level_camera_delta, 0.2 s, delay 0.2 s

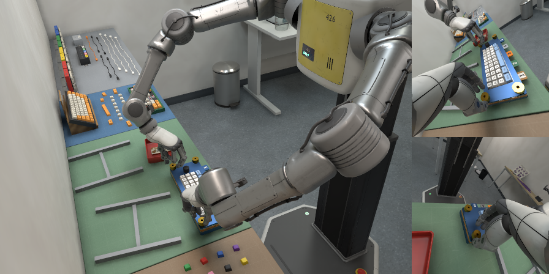R -170 786 995, 0 100 -1, 93 0 -37, 30, tips 15 28 135, 25 74 136, 7 74 136, -11 44 71. L -66 786 726, 0 100 -1, 62 -1 -79, 30, tips 15 -28 134, 25 -74 135, 7 -74 135, -11 -44 71. Base. Camera 854, -4 57 82, 100 7 0

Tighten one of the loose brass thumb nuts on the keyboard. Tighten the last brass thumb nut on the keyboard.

R500499499502395500501t500499499i500500500m500500500r500500500 L498498503501394502499t500500500r500500500 B500500500
